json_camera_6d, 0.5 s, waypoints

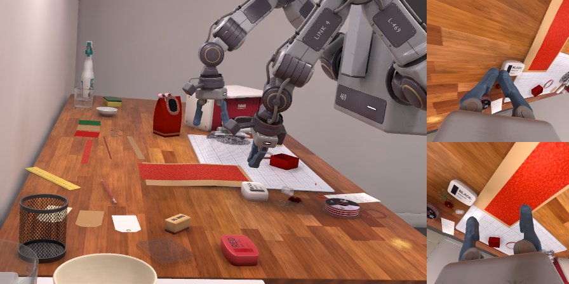R -4 -52 1428, 1 98 21, -90 -8 42, 72. L 93 43 1233, -24 80 55, -12 -58 80, 0. Base. Camera 439, 10 -97 -23
{"right": {"position": [-0.004, -0.052, 1.428], "rotation": [-0.426, 0.198, -0.883, -0.905, -0.082, 0.418], "gripper": 0.072}, "left": {"position": [0.093, 0.043, 1.233], "rotation": [-0.964, -0.124, -0.234, -0.120, -0.584, 0.803], "gripper": 0.000}, "base": [0.000, 0.000, 0.000]}

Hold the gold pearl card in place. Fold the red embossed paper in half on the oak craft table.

{"right": {"position": [-0.044, -0.064, 1.517], "rotation": [0.193, 0.244, -0.951, -0.979, 0.113, -0.169], "gripper": 0.072}, "left": {"position": [0.065, 0.014, 1.395], "rotation": [-0.948, -0.159, -0.277, -0.054, -0.774, 0.631], "gripper": 0.000}, "base": [0.000, 0.000, 0.000]}
